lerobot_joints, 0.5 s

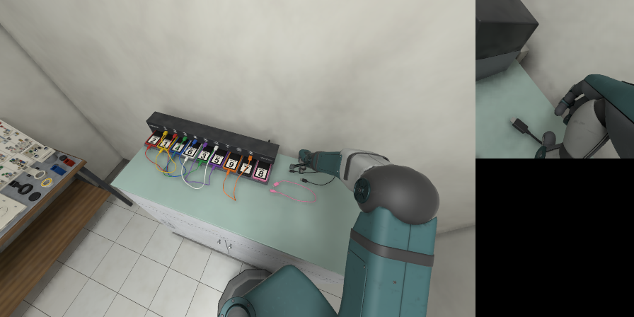R joints -49 49 94 0 -3, 472 488 53, 3 -2 -100, 63 78 0, 17, tips 17 24 107, 18 68 107, 6 44 74. Torso joints 863. Base. Head 60 55. Camera -24 236 784, 29 50 -82, 87 -50 0
{"j1.pos": -48.6, "j2.pos": 49.0, "j3.pos": 93.7, "j4.pos": 0.1, "j5.pos": -3.2, "grip.pos": 18, "thumb_x.pos": 16.6, "thumb_y.pos": 23.7, "thumb_z.pos": 106.7, "index_x.pos": 17.5, "index_y.pos": 67.6, "index_z.pos": 107.2, "middle_x.pos": 6.1, "middle_y.pos": 43.8, "middle_z.pos": 73.9, "t1.pos": 863.2, "forward.pos": 0.0, "left.pos": 0.0, "turn_left.pos": 0.0, "pan.pos": 59.9, "tilt.pos": 55.0}

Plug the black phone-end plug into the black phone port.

{"j1.pos": -49.1, "j2.pos": 50.0, "j3.pos": 93.5, "j4.pos": -0.7, "j5.pos": -3.2, "grip.pos": 12, "thumb_x.pos": 16.9, "thumb_y.pos": 28.0, "thumb_z.pos": 106.2, "index_x.pos": 17.5, "index_y.pos": 65.6, "index_z.pos": 108.2, "middle_x.pos": 6.1, "middle_y.pos": 43.8, "middle_z.pos": 74.9, "t1.pos": 863.2, "forward.pos": 0.0, "left.pos": 0.0, "turn_left.pos": 0.0, "pan.pos": 59.9, "tilt.pos": 55.0}
